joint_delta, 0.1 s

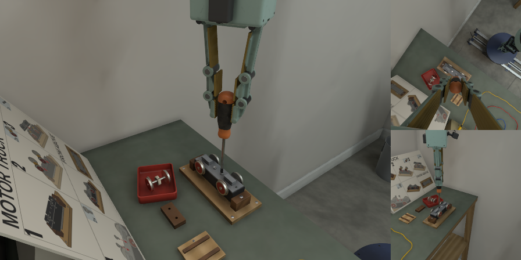R joints 33 30 99 -2 52 -59, 656 -418 231, -2 -2 -100, -46 89 -1, 31. Torso joints 120. Camera 976 -64 477, -48 -69 -54, -82 57 0

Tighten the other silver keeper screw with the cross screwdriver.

R500497505499492296469
